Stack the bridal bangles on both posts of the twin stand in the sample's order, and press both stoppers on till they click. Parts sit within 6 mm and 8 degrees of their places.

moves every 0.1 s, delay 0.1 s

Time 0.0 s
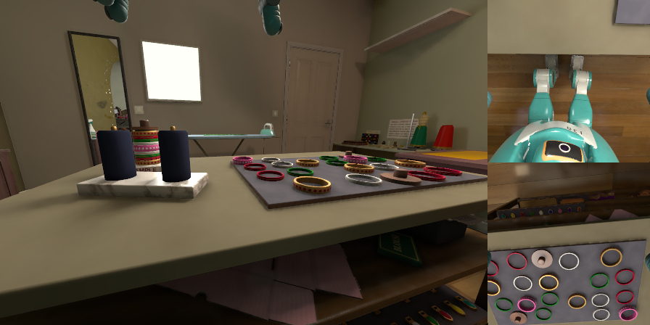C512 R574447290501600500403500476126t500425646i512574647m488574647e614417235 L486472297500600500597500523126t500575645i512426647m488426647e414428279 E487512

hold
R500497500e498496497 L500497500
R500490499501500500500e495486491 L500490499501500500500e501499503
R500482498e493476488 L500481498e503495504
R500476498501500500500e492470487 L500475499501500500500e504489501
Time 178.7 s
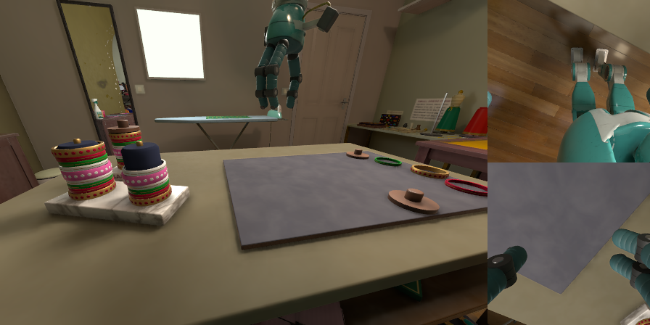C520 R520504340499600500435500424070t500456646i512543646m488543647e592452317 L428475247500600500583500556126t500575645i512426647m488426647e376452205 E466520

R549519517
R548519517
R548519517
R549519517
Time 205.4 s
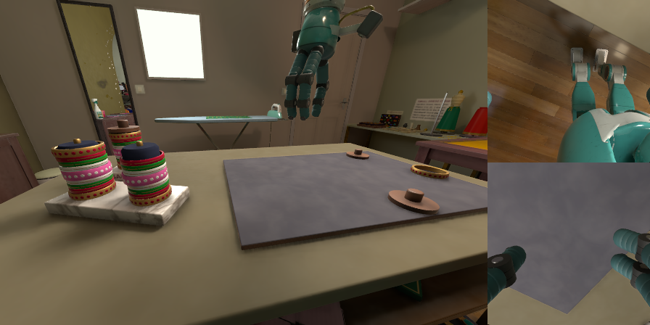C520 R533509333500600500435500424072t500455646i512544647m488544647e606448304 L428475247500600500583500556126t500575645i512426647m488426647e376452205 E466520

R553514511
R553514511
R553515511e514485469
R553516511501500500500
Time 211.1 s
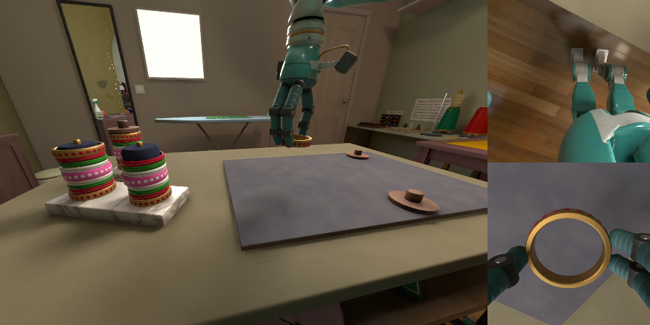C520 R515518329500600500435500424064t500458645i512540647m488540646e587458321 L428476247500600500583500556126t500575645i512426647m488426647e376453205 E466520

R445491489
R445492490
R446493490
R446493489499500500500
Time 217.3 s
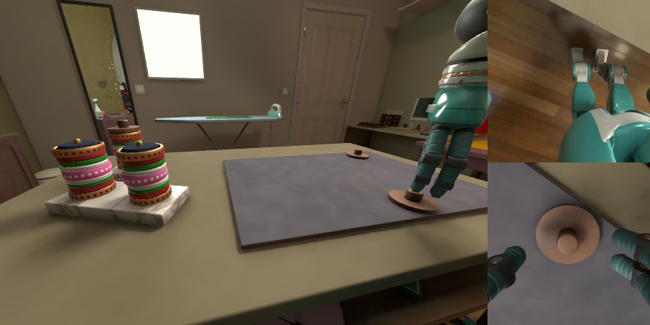C520 R578535315499600500435500424071t500455645i512543647m488543647e617430269 L428475247500600500583500556126t500575645i512426647m488426647e376452205 E466520

hold
R500503501t500509500i500492500m500492500
R499508504t500512500i500488500m500488500
R499512505t500512500m500488500
R500514503t500512500i500488500m500488500
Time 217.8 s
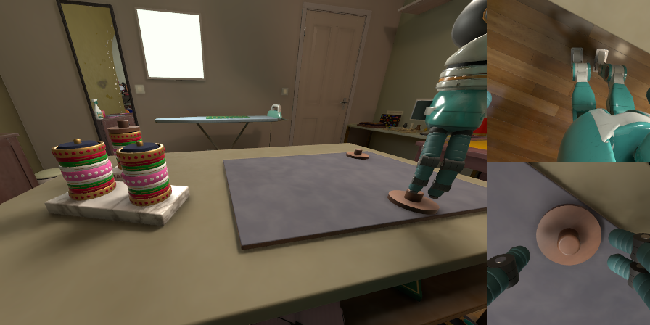C520 R578538316500600500434500424055t500463645i512536647m488536647e617432273 L428475247500600500583500556126t500575645i512426647m488426647e376452205 E466520

R500513501t500501500i500498500m500499500
R500510500t500505499i500496499m500496499
R500506500t500505500i500495500m500495500
Rt500504499i500496499m500496499
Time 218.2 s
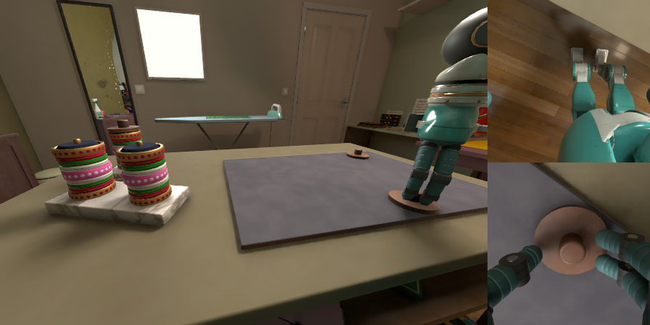C520 R578543316500600500435500424043t500470645i512529647m488530646e616433276 L428475247500600500583500556126t500575645i512426647m488426647e376452205 E466520

Rt500502500i500497500m500498500
Rt500501500i500498500m500499500
Rt500504500i500497500m500497500
Rt500507500i500492500m500493500
Rt500510500i500489500m500489500
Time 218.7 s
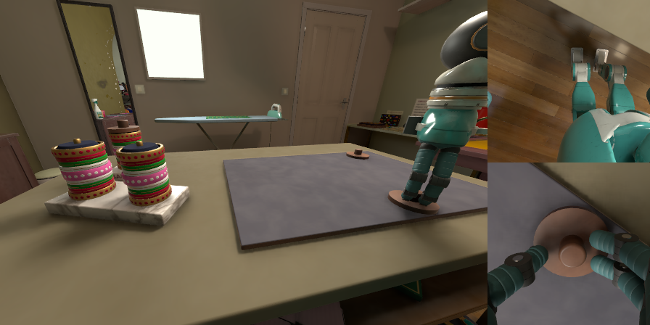C520 R578543316500600500435500424030t500476645i512523646m488524646e616433276 L428475247500600500583500556126t500575645i512426647m488426647e376452205 E466520

Rt500501500i500498500m500499500
Rt500508498i500493498m500494499
Rt500503500i500497500m500496500
Rt500507498i500493498m500494498
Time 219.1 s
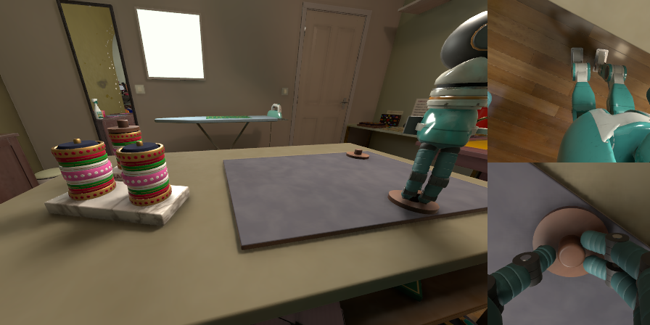C520 R578543316500600500435500424016t500483644i512516646m488518646e616433276 L428475247500600500583500556126t500575645i512426647m488426647e376452205 E466520

Rt500512496i500489497m500490497
Rt500515493i500487495m500489496
R497496500
R493488500t500516493i500487495m500488496
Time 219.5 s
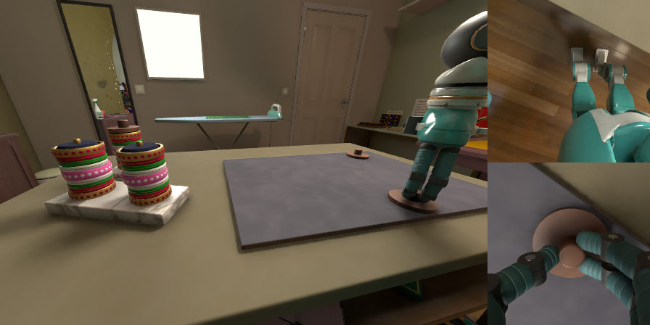C520 R578542316500600500434500424012t500485644i512514646m488515645e616433276 L428475247500600500583500556126t500575645i512426647m488426647e376452205 E466520

R482481501499497500500i500486495
R466479502499493500500e502509510
R453479503500488500500t500516493m500487495
R449480504500484500500i500486494
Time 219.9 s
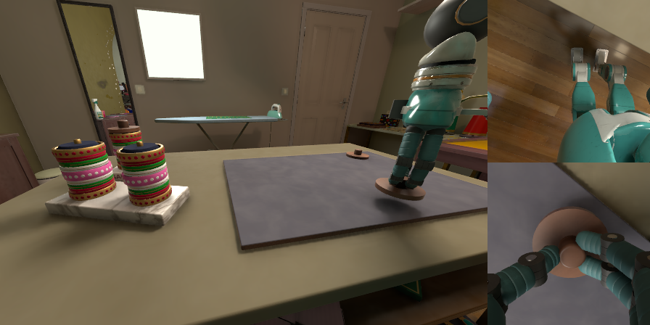C520 R564534318500600500442500418012t500485644i512514646m488515646e617436280 L428475247500600500583500556126t500575645i512426647m488426647e376452205 E466520

R447483503499481500500t500517492i500485494
R446483502500480500500m500486495
R447484502500481500500
R447485502500481500500
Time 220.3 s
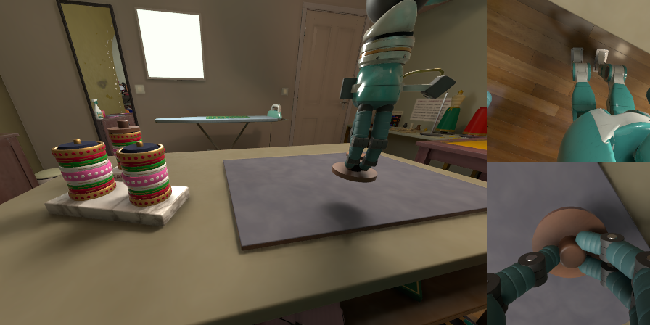C520 R541526319500600500467500405012t500485644i512514646m488515646e610446298 L428476247500600500583500556126t500575645i512426647m488426647e376452205 E466520

R446486502500480500500
R445486501500480501500e457525545
R445486500499481501500e453520541
R446487500500481500500e448518536
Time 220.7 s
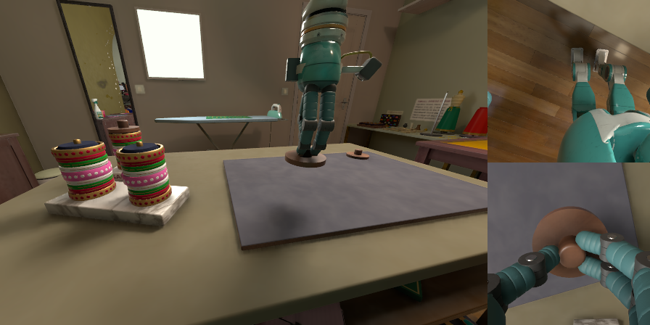C520 R518520319500600500496500400012t500485644i512514646m488515646e593456317 L428476247500600500583500556126t500575645i512426647m488426647e376452205 E466520

R446488500500480500500e444516531
R445487499500480501500e444510524
R445488498500481501500
R445488498500481501500
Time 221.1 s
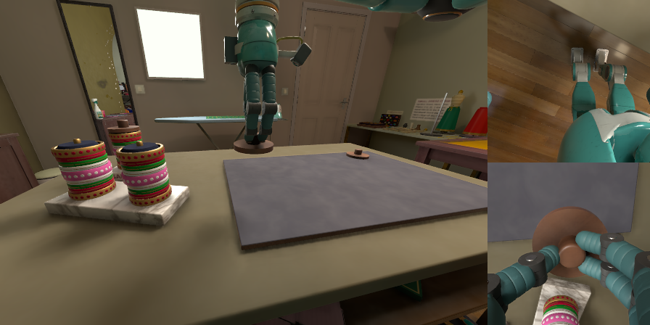C520 R494514319500600500525500403012t500485644i512514646m488515646e569461328 L428475247500600500583500556126t500575645i512426647m488426647e376452205 E466520

R445491498500480500500
R444489498501480501500
R444489496501481501500
R445490496500481501500
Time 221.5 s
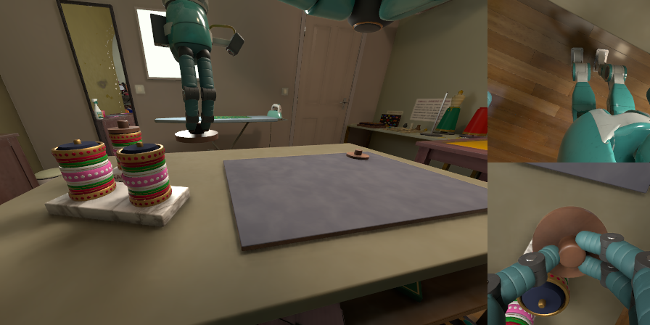C520 R470510317500600500552500415012t500485644i512514646m488515646e543463330 L428476247500600500583500556126t500575645i512426647m488426647e376452205 E466520

R445491496500481501500
R445492495500481501500
R444493494501480501500
R444494494501480501500
